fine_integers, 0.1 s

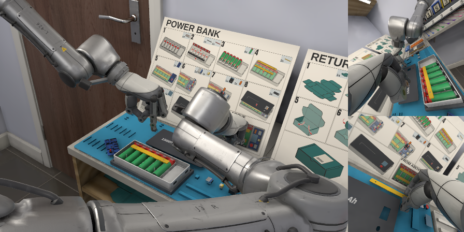R 743 -113 19, 10 5 -99, 99 -5 10, 0, tips 18 40 123, 19 61 125, 7 47 71, -11 45 62. L 640 42 81, 8 -25 -97, -30 92 -26, 0, tips 22 -47 87, 19 -51 134, 6 -47 80, -11 -43 72. Base. Camera 65 -489 604, 66 53 -53, 63 -78 0
74296,-11313,1899,22460,21473,1670,0,1783,3980,12282,1917,6113,12455,681,4702,7070,-1099,4482,6245,63981,4189,8107,-4903,30389,-4011,0,2244,-4733,8671,1872,-5068,13418,627,-4676,8011,-1060,-4336,7155,0,0,0

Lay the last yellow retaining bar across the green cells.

74182,-11354,2893,22454,21480,1661,0,1886,4887,11969,2105,5184,11965,679,4696,6886,-1099,4571,6053,63979,4192,8117,-4904,30388,-4013,0,2240,-4742,8701,1825,-5249,13508,625,-4676,8004,-1062,-4336,7148,-7,7,4
